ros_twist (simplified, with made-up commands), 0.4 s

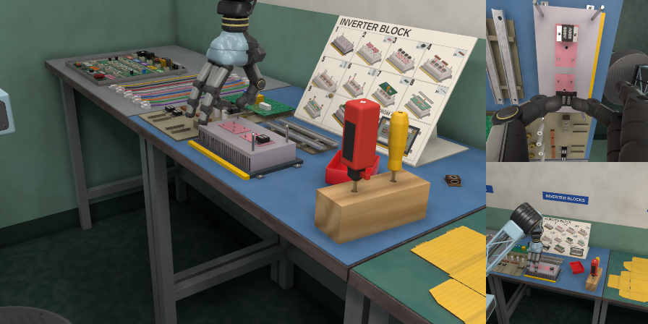R 629 -222 94, -4 1 -100, -99 10 4, 13, tips 0 -20 158, 30 96 176, 0 16 160, -30 95 176. Base. Camera -87 -1140 457, 58 71 -40, 78 -63 0

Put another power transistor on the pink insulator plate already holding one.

twist: {linear: {x: -0.006, y: -0.141, z: -0.048}, angular: {x: 0.01, y: 0.00, z: 0.00}}
gripper: {position: 0.000}
thumb: {thumb_x: 0.000, thumb_y: 0.000, thumb_z: 0.000}
index: {index_x: 0.000, index_y: -0.005, index_z: 0.001}
middle: {middle_x: 0.000, middle_y: 0.000, middle_z: 0.000}
ring: {ring_x: 0.000, ring_y: 0.000, ring_z: 0.000}
cmd_vel: {linear: {x: 0.000, y: 0.000}, angular: {z: 0.000}}
